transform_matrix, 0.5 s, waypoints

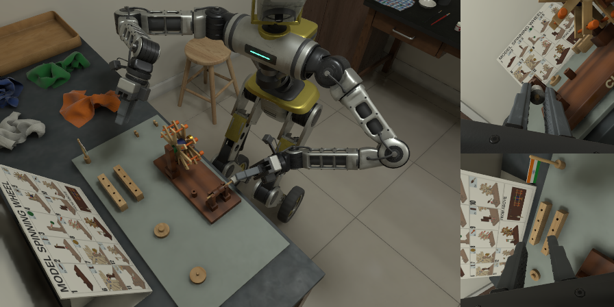R 531 -199 204, 64 0 -77, -73 -32 -61, 28. L 427 144 86, 89 -44 13, -11 -48 -87, 18. Base. Camera 944 473 938, -52 -36 -77, -59 81 2
right matrix: 0.244 -0.725 0.644 0.531 -0.947 -0.321 -0.003 -0.199 0.209 -0.609 -0.765 0.204; gripper: 0.028
left matrix: -0.446 -0.110 0.888 0.427 -0.758 -0.481 -0.440 0.144 0.476 -0.870 0.131 0.086; gripper: 0.018
base: 0.000 0.000 0.000

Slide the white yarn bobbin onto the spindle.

left matrix: -0.445 -0.110 0.889 0.447 -0.759 -0.481 -0.439 0.140 0.476 -0.870 0.130 0.087; gripper: 0.000
